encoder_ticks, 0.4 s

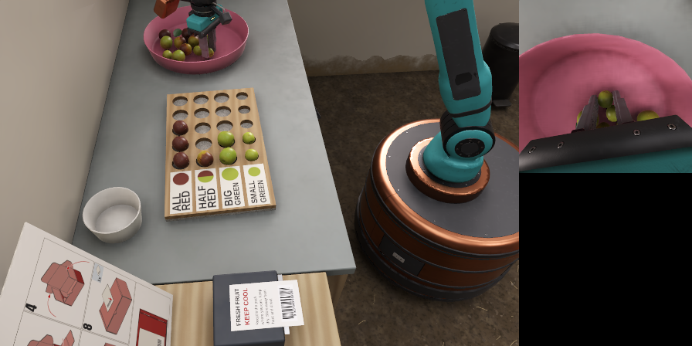R joints 11 21 86 0 73 19, 844 -151 27, -1 0 -100, 50 87 0, 27. Camera 703 902 721, -1 -64 -77, -100 1 0
2172,2291,3028,2046,2873,2267,27

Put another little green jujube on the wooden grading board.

2170,2286,3011,2044,2897,2270,24
